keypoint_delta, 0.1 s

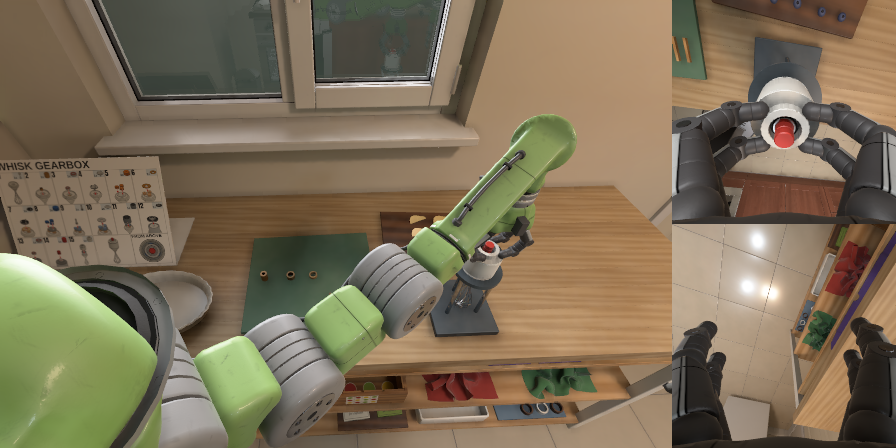R 580 549 108, 0 100 0, -38 0 93, 126, tips 18 -74 147, 18 74 147, -18 74 147, -18 -74 147. L 302 510 414, 0 100 0, 99 0 16, 28, tips 19 23 130, 18 -21 130, -18 -20 130, -18 22 130. Base. Head 28 46. Camera 734, 0 72 70, 100 0 0

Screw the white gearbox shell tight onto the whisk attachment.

R500500500 L499501501486500495515500503t500494498i500511495m500510496r500490495 B500500500
